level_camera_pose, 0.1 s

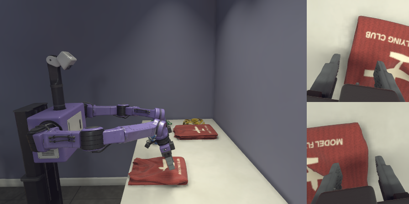R 74 536 955, 29 96 -1, -2 -1 -100, 56. L 80 536 1194, 29 96 0, -2 0 -100, 57. Base. Camera 1456, -1 21 98, 100 3 0
R519634489529596499498499400056 L520634549529596500498500400057 B500500500

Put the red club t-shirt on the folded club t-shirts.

R526639489534594499498500400056 L527639548534594499497500400057
